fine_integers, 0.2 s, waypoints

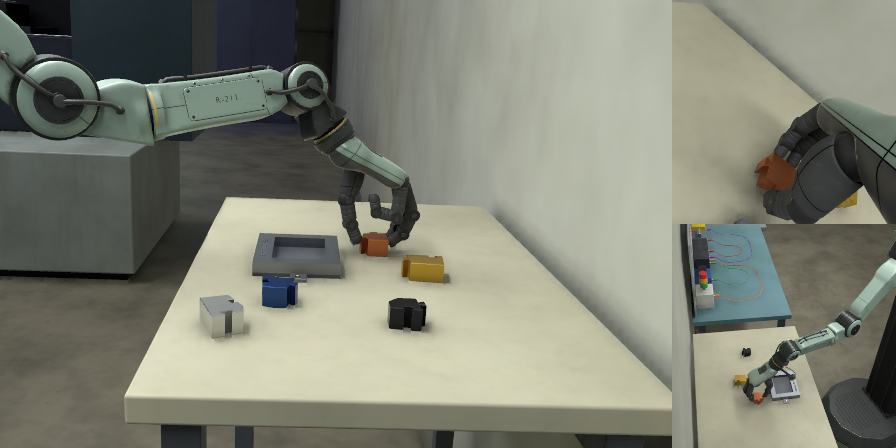R 838 116 892, 3 0 -100, 98 -18 3, 38, tips 19 27 149, 31 85 150, 8 84 150, -13 49 77. Camera 444 -908 1195, 29 92 -26, 96 -29 5
83767,11560,89195,24013,19972,272,3839,1927,2699,14852,3095,8532,15006,807,8364,14959,-1337,4855,7652

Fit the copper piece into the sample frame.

83775,11565,89382,24006,19977,274,2339,2227,5296,14163,2887,7019,14714,790,7158,14577,-1337,4854,7366
